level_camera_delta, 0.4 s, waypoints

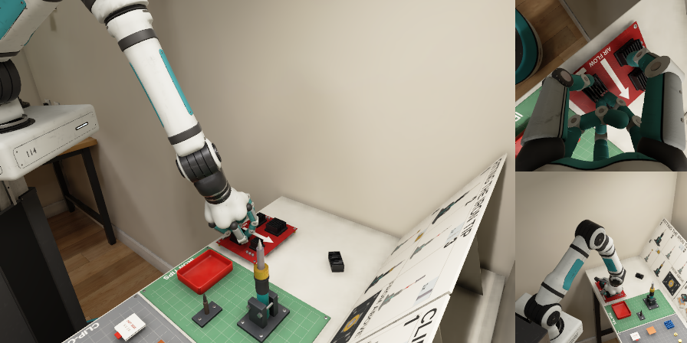R -61 468 646, 25 92 31, 77 0 -64, 21, tips 0 -31 146, 66 -21 147, 6 10 146, -7 10 147, 20 7 93. Base. Camera 1324, -2 42 91, 100 5 0

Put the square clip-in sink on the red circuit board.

R500500500500500500522t500482500i500500500m505507500r495508500l500500500
